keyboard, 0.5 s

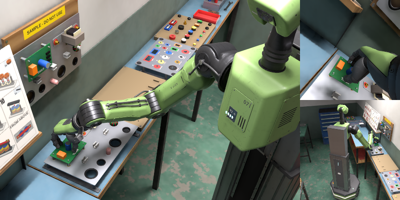R -217 950 875, 2 100 4, -92 0 39, 44, tips 16 18 125, 24 78 126, 6 77 127, -10 40 66. Base. Camera 1011, 5 63 77, 100 -8 0

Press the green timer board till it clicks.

> d9 f12 w18 i1 e1 j1 index 0 -1 -1 middle 0 -1 -1
